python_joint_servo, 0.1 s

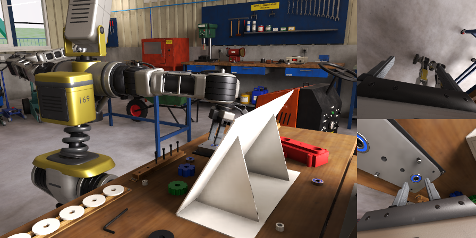R joints 93 98 -102 115 -79 91 -121, 260 -410 50, -22 21 -95, -68 -73 0, 42. L joints 123 80 -104 123 -75 102 -125, 330 329 186, 0 0 -100, 18 -98 0, 110. Torso joints 380. Base. Camera -753 -811 412, 85 47 -25, 48 -88 -2
right.servo_j([1.629, 1.711, -1.780, 2.007, -1.371, 1.594, -2.105])
right.gripper.move(0.042)
left.servo_j([2.143, 1.388, -1.818, 2.142, -1.310, 1.776, -2.187])
left.gripper.move(0.110)
torso.move(0.380)
base.move(0.000, 0.000, 0.000)

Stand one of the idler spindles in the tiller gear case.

right.servo_j([1.660, 1.646, -1.713, 1.950, -1.356, 1.661, -2.091])
right.gripper.move(0.033)
left.servo_j([2.142, 1.386, -1.818, 2.140, -1.311, 1.776, -2.188])
